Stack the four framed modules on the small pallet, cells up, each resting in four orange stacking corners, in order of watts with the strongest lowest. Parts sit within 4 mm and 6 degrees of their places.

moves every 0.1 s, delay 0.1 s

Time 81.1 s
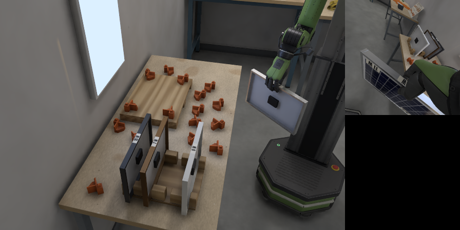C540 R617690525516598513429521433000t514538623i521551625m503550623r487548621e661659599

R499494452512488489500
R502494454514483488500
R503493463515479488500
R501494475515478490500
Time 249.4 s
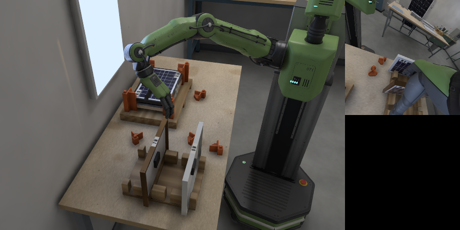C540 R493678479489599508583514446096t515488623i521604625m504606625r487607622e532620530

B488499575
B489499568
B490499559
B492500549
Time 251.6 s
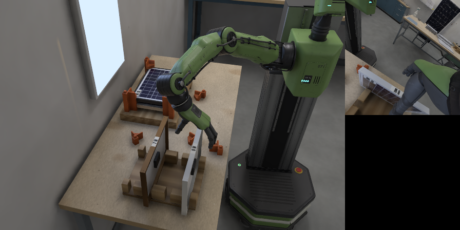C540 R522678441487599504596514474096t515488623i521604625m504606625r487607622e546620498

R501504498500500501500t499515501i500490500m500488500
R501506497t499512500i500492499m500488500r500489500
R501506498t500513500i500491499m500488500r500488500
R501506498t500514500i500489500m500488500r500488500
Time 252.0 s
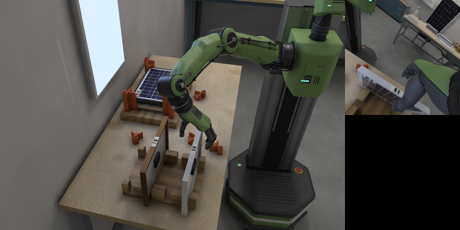C540 R522679441486599504596515474075t515503624i521592626m504595625r488595622e547620498

R500506498500500501500t500513500i500488500m500488500r500488500
R500506498t500504500i500488500m500488500r500488500
R501506499t500502500i500495500m500495500r500495500
R501507499t500502500i500495500m500495500r500495500
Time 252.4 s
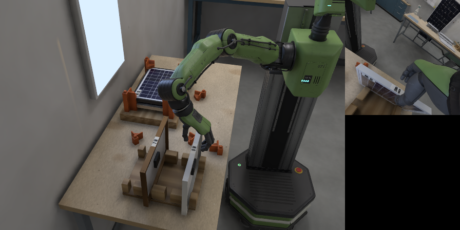C540 R523682440485599504595516474043t515519624i521577626m504578625r488579622e547621497

R500509499m500497500r500497500
R500517499500499501500t500503500i500497500m500498500
R500524499t500501500i500499500m500499500
R500526500499500501500
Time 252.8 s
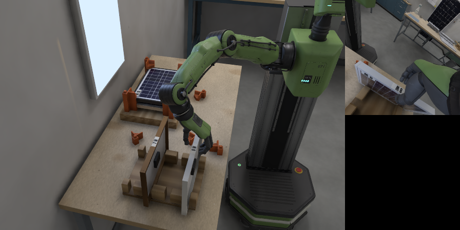C540 R523687439484599504595516475037t515521625i521572625m504573625r488573622e546622496

R500523500
R500514500
R501506500
R501501499500500500500
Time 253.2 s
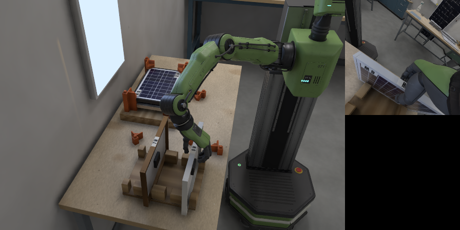C540 R523697439483598503595517475036t515521625i521572625m504573625r488573622e545625496

hold
R500500500
hold
Rt500503500i500496500m500497500r500496500
R501500499t500505500i500495500m500495500r500495500
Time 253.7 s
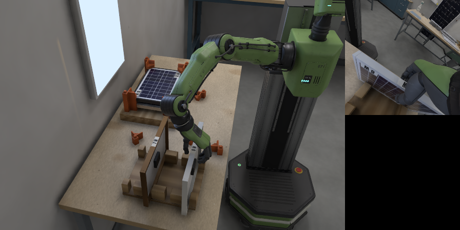C540 R523697439483598503595517475036t515521625i521572625m504573625r488573622e545625496

R501501499t500505500i500495500m500495500r500495500
R501501499t500505500i500495500m500495500r500495500
R500501499500500500500t500505500i500495500m500495500r500495500
R500501500t500505500i500494500m500495500r500494500
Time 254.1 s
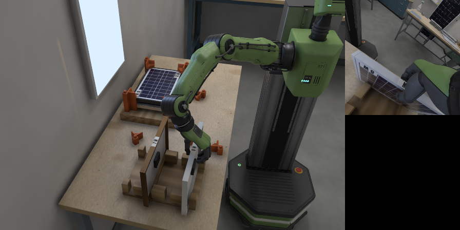C540 R523698439483598503595518475023t515527625i521565626m504566625r488566622e545625496

Rt500505500i500494500m500495500r500494500
Rt500505500i500494500m500495500r500494500
Rt500500499i500494500m500495500r500494500
Rt500499500i500494500m500495500r500494500
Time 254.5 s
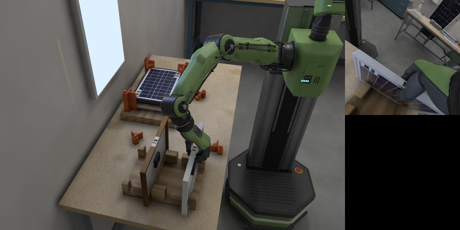C540 R523698439483598503595518475011t515532625i521558626m504560626r488559622e545625496

Rt500498500i500494500m500495500r500494500
Ri500495500m500495500r500495500
Rm500495500
Rt501512497i499493497m500497498
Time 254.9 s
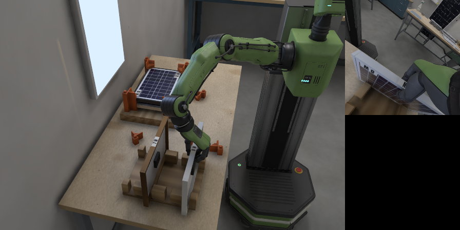C540 R523698439483598503595518475007t515530625i521552626m504554626r488552622e545625496

Rt503528490i498485493m500494496
Rt505541479i498478488m500490494r500496500
Rt506546474i499476486m501490495
R501499500500500500500i500476486
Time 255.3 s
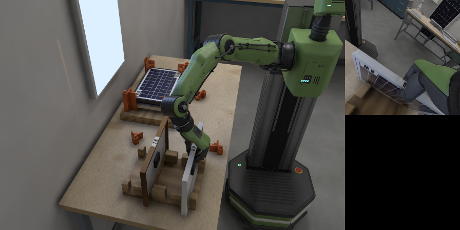C540 R523698439482598503595518475000t515533624i518547624m504548622r487550622e545625496

Ri498474485m500491495r502492496
hold
Ri497475485m497490494
R501499500
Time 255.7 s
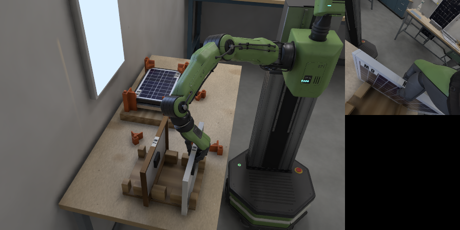C540 R523698439482598503595518475000t516535624i521548625m508548623r488548622e545625496

R500496500e500497499
R500492500e500493499
R500487500e500489499
R501482500e501485499
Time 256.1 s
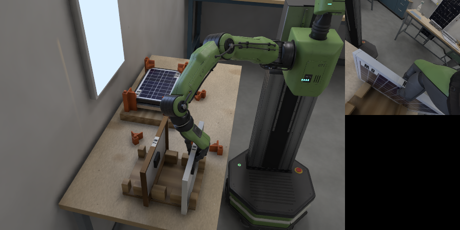C540 R523697439483598504595518475000t516535624i521548625m506548623r488548622e545624496

R501476499e501480499
R502473499e502477499
R502471499e502477499
R501471500e502478499
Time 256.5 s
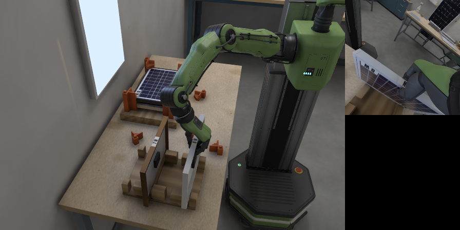C540 R523687439483598504595517475000t516535624i521548625m506548623r488548622e545616496

R501473500e501478499
R501475500e501478499
R501476500e501478499
R501475500e501478499
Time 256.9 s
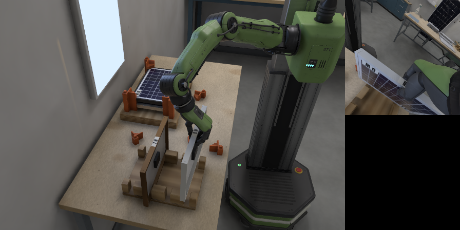C540 R523677439483598504595517475000t516535624i521548625m506548623r488547622e545606496

R501475500i497475486m499489494r500494497e501478499
R501475501e501478500
R501475501e501478500
R501475501e501478500
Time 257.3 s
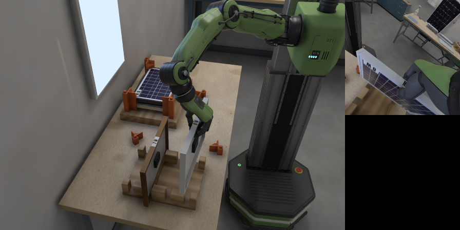C540 R523667439483598504595517475000t516535624i521549625m505548623r487546621e545596496

R502476500e501478499
R502476500e501478499
R501475500e501478499
R501476501e500479500
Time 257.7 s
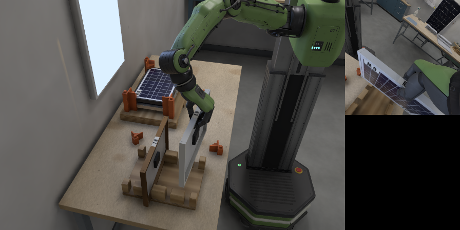C540 R523657439483598504595518475000t516535624i521549625m505547623r487546621e545586496

R501476501e501479500
R501475501e501478500
R502474500e501478499
R502476500e501479499
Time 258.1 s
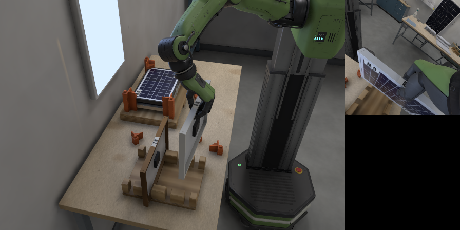C540 R523648439483598504595517475000t516535624i521549625m505547623r487546621e545577496

R502477501t504543476i497474485m501490493e501480500
R501477501e500479500
R501476501e500479500
R501476501m502491494e501479499
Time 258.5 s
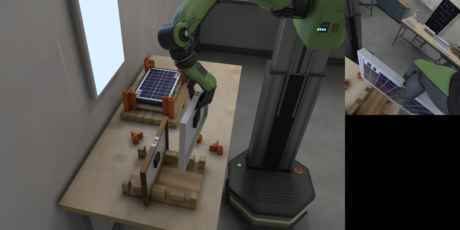C540 R523638439483598504595517475000t516535624i521548625m503547622r487546621e545567496

R502475501e501478499
R502476500e501478499
R501476500e501479499
R501475501e501479499
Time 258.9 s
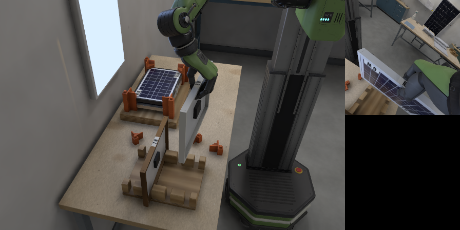C540 R523629439483598504595518475000t516535624i521548625m503547622r487546621e545558496

R501475501e501478500
R502477501e500478499
R502480501e500479499
R502484500t503543475e500483499
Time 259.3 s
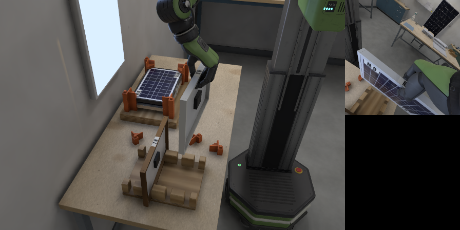C540 R523620439483598504595518475000t516535624i521548625m503547622r487546621e545548496

R501488500e500490499
R501492500e501495499
hold
hold
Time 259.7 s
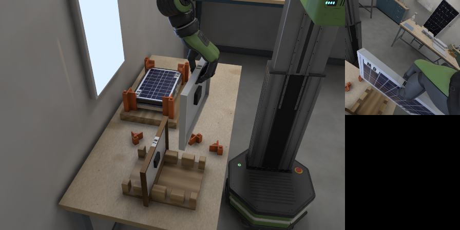C540 R523617439483598504595518475000t516535624i521548625m503547622r487546621e545543496

R501496501
B495500495
Rt502543476m502490493 B485500482
B473501467
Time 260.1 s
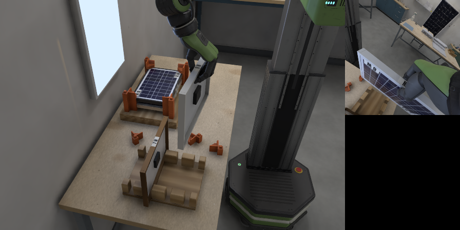C540 R522617440483598504595518474000t516535624i521548625m503547622r487546621e545543497

R500494508 B462502453
R500494510 B454502443
B447503436
R503495502 B444503431
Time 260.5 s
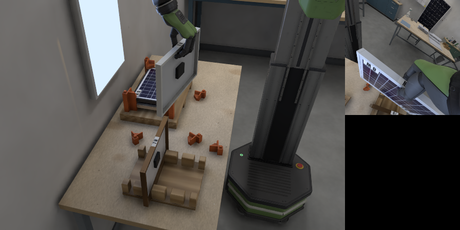C540 R509617481484598506590517459000t516535624i521548625m505548622r487546621e541544528

B444504430
B446503433
B451503440
B459502449
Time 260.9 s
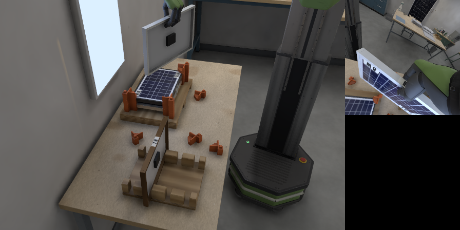C540 R502617531485598509580517443000t516535624i521548625m505547622r487546621e544544576

B468502461
R501498494 B480501477
Rm500489493 B491501492
R500499491 B493500507
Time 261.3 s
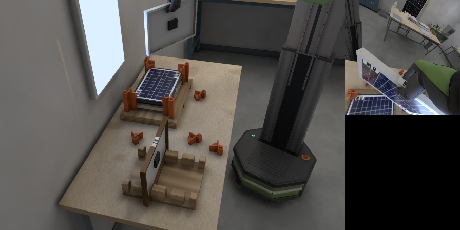C540 R504616566486598511572517433000t516535624i521548625m505548622r487546621e550544604

B485500521
B472500536
R507493505 B461499549
R508492506 B453498562
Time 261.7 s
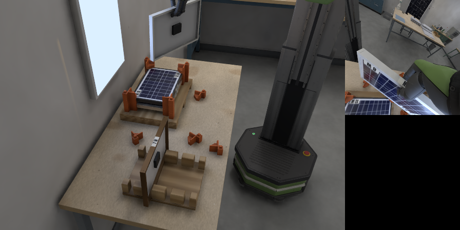C540 R511618558486598511577518439000t515535624i521548625m504547622r487546621e554543603

B447497570
R502497498 B444496574
B445496574
B447496570
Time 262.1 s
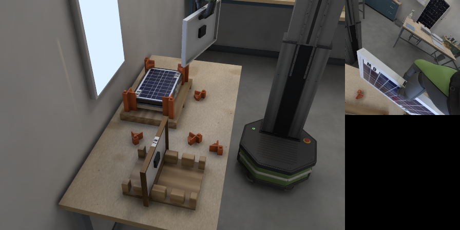C540 R538616546483598507588518456000t515535624i521548625m504547622r487546621e569543599

B452497562
B459497552
Rt501543476r502495497 B469498540
R499499497 B480499524
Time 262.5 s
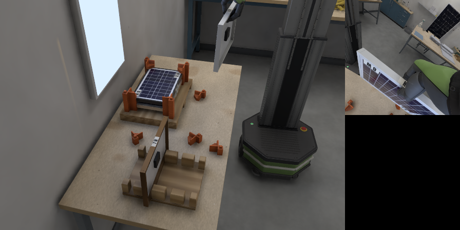C540 R561616541483598504595518473000t515535624i521548625m504547622r487546621e583543597

R498500497 B492499508
R497499498
R499498499
hold
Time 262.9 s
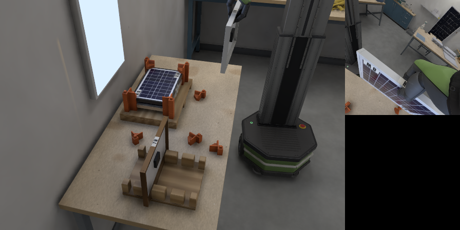C540 R564617540483598503595518476000t515535624i521548625m504547622r487546621e586543598

hold
hold
hold
hold
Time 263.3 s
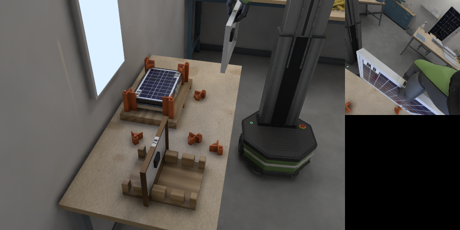C540 R564616541483598503595518475000t515535624i521548625m504547622r487546621e586543598

hold
R503506503499502499500 B500500500
R505516507499505498500
R506528511498508498500
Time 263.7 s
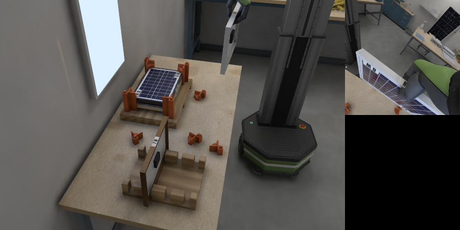C540 R564619541484599503595516473000t515535624i521548625m504547622r487546621e585543598

R507537513497510497500
R510545516497512497500
R513549520497514497500
R516550523497515497500
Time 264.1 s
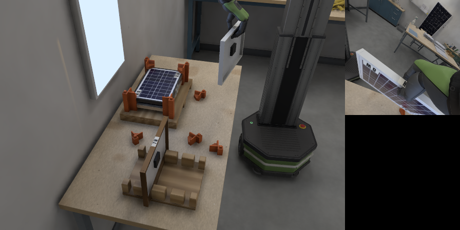C540 R568638547489599502590511457000t515535624i521548625m504547622r487546621e579547605

R518548525497516497500
R519547527498516497500r501496498
R520545529498516498500
R521544532498517499500
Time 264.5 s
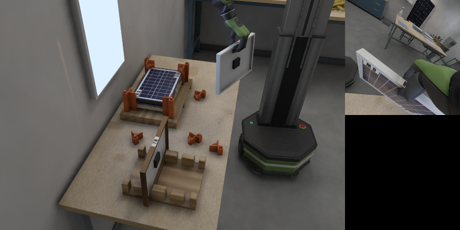C540 R576661559493600501577506437000t515535624i521548625m504547622r487547621e571555616

R523540535499518499500
R525536539499519499500
R526533542499520500500
R528529544499521500500
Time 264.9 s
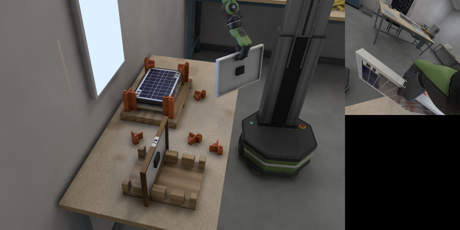C540 R586679575495600501556504417000t515534624i521548625m504547622r487547621e565568631

R530524544500522500500
R532518543500523500500
R534514542500523500500
R534508536500523500500
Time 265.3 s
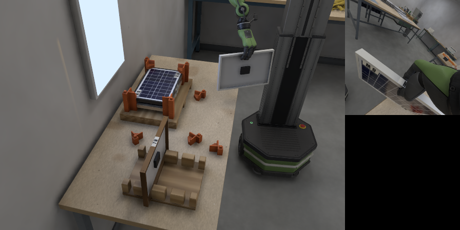C540 R598689595495600502525503403000t515534624i521548625m504547622r487547621e565584656

R533503528500523500500m501488492
R530499518499522500500
R528498507499521500500
R527497494499519500500
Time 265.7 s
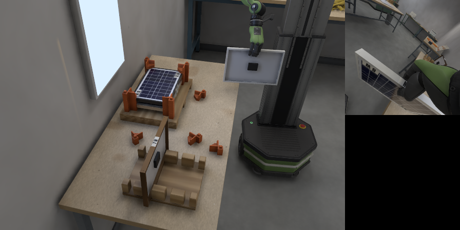C540 R612691606496600503490503401000t514534624i521548625m505547622r487547621e581607685

R525497480500517500500
R525498466501513500500
R524499454503508499500
R522499450506504498500
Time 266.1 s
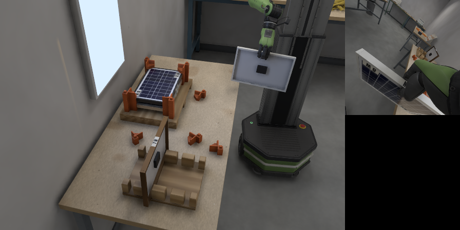C540 R622691595497600505468504405000t514534624i521548625m505547622r487547621e614638691

R518499454507501497500
R514499464506499497500
R511498474505498498500t506544476i497476486m500488492
R507497485504498499500
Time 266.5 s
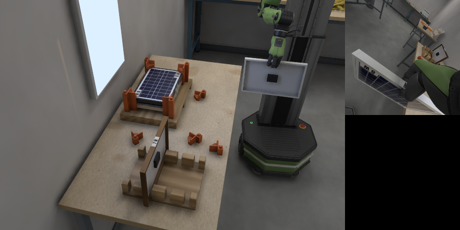C540 R629692578501599514467514407000t511534624i521547624m505547622r487548622e634657667

hold
R501498499500500500500t508544476r502494497
hold
hold
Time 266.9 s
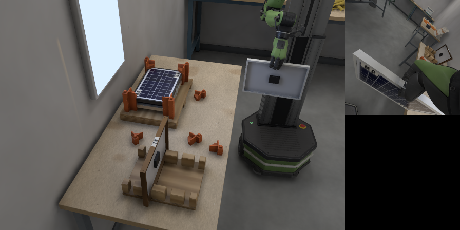C540 R630692575501598518469518407000t511534624i521547624m505547622r488548622e637659660

R504498491503499499500t509544476r501495498
R509498480507497498500
R513498469511493497500
R515500462516489496500
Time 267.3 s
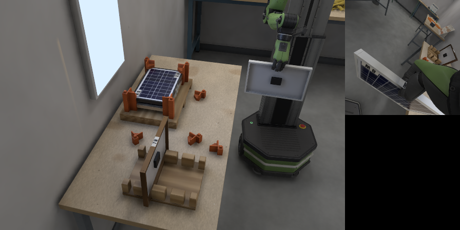C540 R633692569503597525472525407000t512534624i521547625m505547622r488547622e639660653

R512499461519485497500
R506497465520481498500
R495495470519479499500t509544475
R483493474517478501500
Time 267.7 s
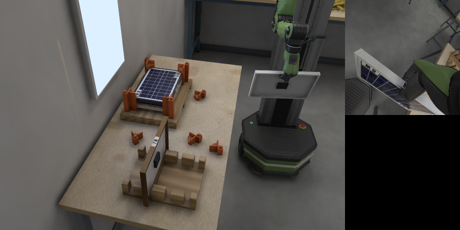C540 R636692554497586552497551414000t512534624i521548625m505547622r488547622e643658623

R468491478516478502500
R454488481514479503500
R447485485511481503500t510544475
R445482489509484503500
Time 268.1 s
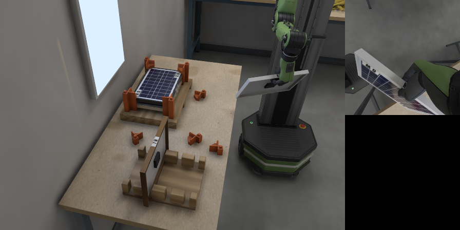C540 R619688545475572565520570431000t512534624i521548625m505548622r488547622e636648602

R444479494507486503500
R445476497506487503500
R446474500505488503500
R446472502504489503500
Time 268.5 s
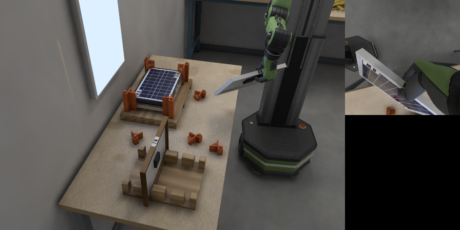C540 R595679542459564565531577444000t513534624i521548625m505548622r488547622e623638592

R446471504504489502500
R447469507504489502500
R449467510504490502500t511544475i497475486
R451466512504490502500
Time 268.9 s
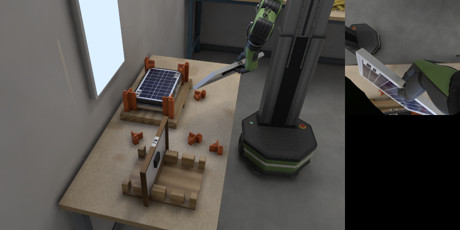C540 R571667542447559560537581454000t513534624i521548625m505548622r488547622e611628589

R452464514503490502500
R454463515503490502500
R455463516502490502500
R456463517502490503500
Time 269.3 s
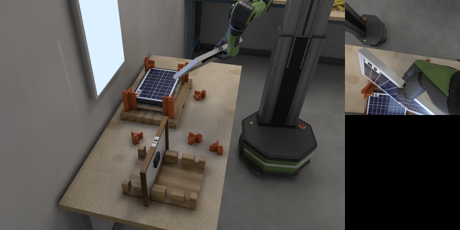C540 R549652546437556554543583463000t514535624i521549625m505548622r488546622e600618588

R458462519502489503500
R459461520502489502500
R459461521502490502500i497473485r500497499
R460461523502490502500
